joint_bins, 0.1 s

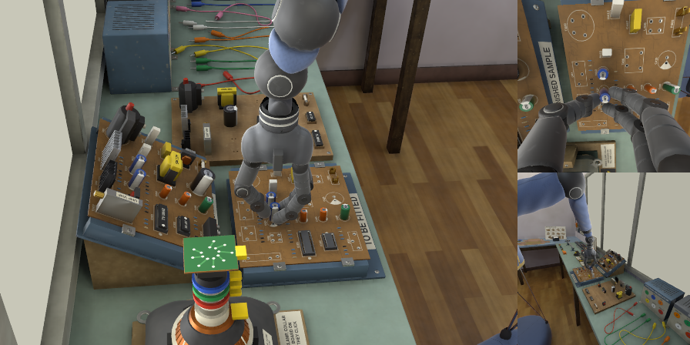R joints 114 3 -124 99 -54 18 -4, 711 126 835, 0 0 -100, -99 -16 0, 6, tips 0 -16 176, 15 17 178, -15 8 177. Torso joints 603. Base. Camera 624 946 1591, 11 -76 -64, -99 -16 3

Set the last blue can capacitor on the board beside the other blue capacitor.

128 128 128 128 128 128 128 0 128 128 128 128 128 128 128 128 128 128 128 128 128
